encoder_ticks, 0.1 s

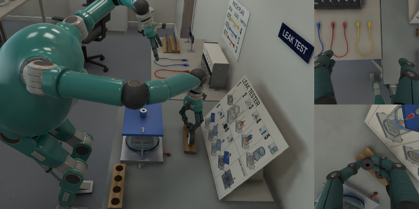R joints 112 45 -80 63 -87 85 -93, 642 -140 45, 0 -1 -100, 72 -70 0, 20, tips 0 -19 145, 12 18 146, -12 19 146. L joints 127 88 -77 125 -88 81 -27, 502 220 220, 39 -4 -92, -8 -100 1, 126, tips 0 84 140, 12 -83 142, -12 -82 141. Torso joints 360. Base. Camera 437 -1021 775, 5 81 -58, 100 -2 6
3323,2557,1142,2768,1057,3015,991,20,0,-19,145,12,18,146,-12,19,146,3497,3046,1167,3467,1044,2967,1736,126,0,84,140,12,-83,142,-12,-82,141,360,0,0,2048

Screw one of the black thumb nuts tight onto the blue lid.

3353,2598,1157,2817,1073,3053,965,5,0,-4,140,12,6,142,-12,8,142,3498,3046,1167,3468,1044,2968,1737,126,0,84,140,12,-83,141,-12,-82,141,360,0,0,2048
